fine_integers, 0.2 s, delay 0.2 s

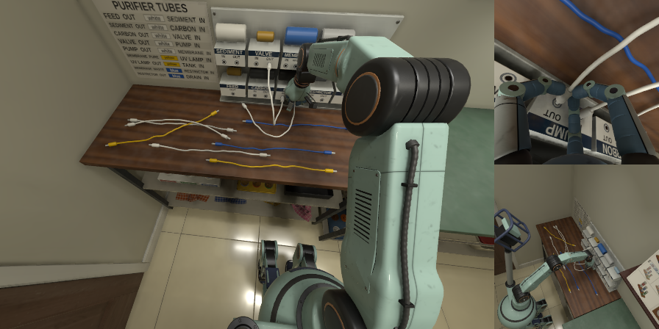R 659 84 49, 29 4 -95, -16 99 -1, 8, tips 0 -26 131, 5 -2 133, -5 -2 133. Base. Head 6 60. Camera 45 216 566, 49 5 -87, 10 -100 0
65871,8400,4879,-2223,28309,256,821,0,-2584,13083,463,-210,13283,-498,-206,13252,0,0,0,982,10517

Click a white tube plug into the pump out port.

66407,8812,5320,-2974,27648,398,2264,0,-1293,12443,-1953,-1158,10853,1973,-1108,10811,14,2,-1,975,10502
